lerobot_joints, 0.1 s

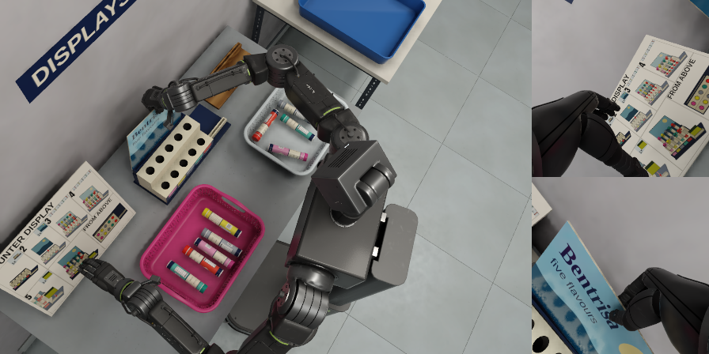R joints 78 44 -84 90 46 -70 56, 632 -228 331, 1 -12 -99, 100 -9 2, 0, tips 12 33 104, 16 44 106, 4 43 104, -11 40 103, -23 40 92. L joints 13 41 -21 101 24 -33 2, 594 272 244, 52 9 -85, -79 42 -44, 81, tips 13 10 103, 18 -89 104, 3 -90 105, -11 -90 102, -24 -88 86. Torso joints 909. Base. Camera 262 393 1641, -1 -38 -93, -94 -31 14
{"right_j1.pos": 78.1, "right_j2.pos": 43.8, "right_j3.pos": -84.0, "right_j4.pos": 90.4, "right_j5.pos": 46.1, "right_j6.pos": -69.8, "right_j7.pos": 56.4, "right_grip.pos": 0, "right_thumb_x.pos": 12.5, "right_thumb_y.pos": 32.7, "right_thumb_z.pos": 104.3, "right_index_x.pos": 15.8, "right_index_y.pos": 43.8, "right_index_z.pos": 105.6, "right_middle_x.pos": 3.6, "right_middle_y.pos": 43.0, "right_middle_z.pos": 104.2, "right_ring_x.pos": -10.5, "right_ring_y.pos": 40.2, "right_ring_z.pos": 102.7, "right_little_x.pos": -23.0, "right_little_y.pos": 39.5, "right_little_z.pos": 92.1, "left_j1.pos": 13.0, "left_j2.pos": 40.6, "left_j3.pos": -20.6, "left_j4.pos": 100.7, "left_j5.pos": 23.9, "left_j6.pos": -33.4, "left_j7.pos": 1.8, "left_grip.pos": 100, "left_thumb_x.pos": 12.7, "left_thumb_y.pos": 10.4, "left_thumb_z.pos": 103.3, "left_index_x.pos": 17.7, "left_index_y.pos": -89.1, "left_index_z.pos": 104.2, "left_middle_x.pos": 3.3, "left_middle_y.pos": -89.6, "left_middle_z.pos": 105.2, "left_ring_x.pos": -10.5, "left_ring_y.pos": -90.1, "left_ring_z.pos": 102.1, "left_little_x.pos": -23.7, "left_little_y.pos": -88.0, "left_little_z.pos": 85.7, "t1.pos": 909.2, "forward.pos": 0.0, "left.pos": 0.0, "turn_left.pos": 0.0}

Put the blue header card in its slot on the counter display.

{"right_j1.pos": 77.7, "right_j2.pos": 45.0, "right_j3.pos": -84.0, "right_j4.pos": 91.4, "right_j5.pos": 45.9, "right_j6.pos": -69.5, "right_j7.pos": 56.5, "right_grip.pos": 0, "right_thumb_x.pos": 13.5, "right_thumb_y.pos": 48.8, "right_thumb_z.pos": 97.9, "right_index_x.pos": 16.3, "right_index_y.pos": 32.5, "right_index_z.pos": 100.8, "right_middle_x.pos": 3.8, "right_middle_y.pos": 41.6, "right_middle_z.pos": 103.7, "right_ring_x.pos": -9.9, "right_ring_y.pos": 37.6, "right_ring_z.pos": 101.6, "right_little_x.pos": -23.0, "right_little_y.pos": 39.4, "right_little_z.pos": 92.1, "left_j1.pos": 13.0, "left_j2.pos": 40.6, "left_j3.pos": -20.6, "left_j4.pos": 100.7, "left_j5.pos": 23.8, "left_j6.pos": -33.4, "left_j7.pos": 1.8, "left_grip.pos": 100, "left_thumb_x.pos": 12.7, "left_thumb_y.pos": 10.3, "left_thumb_z.pos": 103.3, "left_index_x.pos": 17.7, "left_index_y.pos": -89.1, "left_index_z.pos": 104.2, "left_middle_x.pos": 3.3, "left_middle_y.pos": -89.6, "left_middle_z.pos": 105.2, "left_ring_x.pos": -10.5, "left_ring_y.pos": -90.1, "left_ring_z.pos": 102.1, "left_little_x.pos": -23.7, "left_little_y.pos": -87.9, "left_little_z.pos": 85.7, "t1.pos": 909.2, "forward.pos": 0.0, "left.pos": 0.0, "turn_left.pos": 0.0}
